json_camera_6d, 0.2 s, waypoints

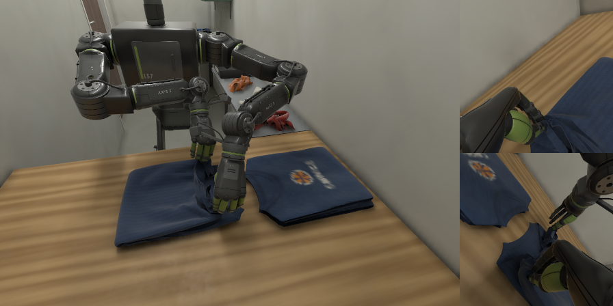R -84 12 744, -18 81 56, 38 58 -72, 0, tips 14 40 125, 16 56 125, 3 53 126, -13 48 122, -28 49 109. L -31 142 583, -18 77 61, 2 -62 78, 0, tips 15 -35 124, 21 -49 125, 7 -47 126, -13 -47 122, -28 -49 109. Base. Camera 547, 2 -78 -62
{"right": {"position": [-0.084, 0.012, 0.744], "rotation": [0.908, -0.087, 0.410, 0.381, 0.581, -0.719], "gripper": 0.000, "thumb": [0.014, 0.040, 0.125], "index": [0.016, 0.056, 0.125], "middle": [0.003, 0.053, 0.126], "ring": [-0.013, 0.048, 0.122], "little": [-0.028, 0.049, 0.109]}, "left": {"position": [-0.031, 0.142, 0.583], "rotation": [-0.984, -0.151, -0.091, 0.022, -0.619, 0.785], "gripper": 0.000, "thumb": [0.015, -0.035, 0.124], "index": [0.021, -0.049, 0.125], "middle": [0.007, -0.047, 0.126], "ring": [-0.013, -0.047, 0.122], "little": [-0.028, -0.049, 0.109]}, "base": [0.000, 0.000, 0.000]}

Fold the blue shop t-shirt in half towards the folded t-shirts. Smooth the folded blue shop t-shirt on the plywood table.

{"right": {"position": [-0.069, 0.024, 0.757], "rotation": [0.897, -0.076, 0.435, 0.397, 0.572, -0.718], "gripper": 0.000, "thumb": [0.020, 0.077, 0.105], "index": [0.020, 0.036, 0.117], "middle": [0.005, 0.042, 0.120], "ring": [-0.013, 0.048, 0.122], "little": [-0.028, 0.049, 0.109]}, "left": {"position": [-0.016, 0.152, 0.597], "rotation": [-0.979, -0.167, -0.115, 0.014, -0.621, 0.783], "gripper": 0.000, "thumb": [0.019, -0.070, 0.107], "index": [0.019, -0.030, 0.116], "middle": [0.005, -0.037, 0.119], "ring": [-0.013, -0.047, 0.122], "little": [-0.028, -0.049, 0.109]}, "base": [0.000, 0.000, 0.000]}
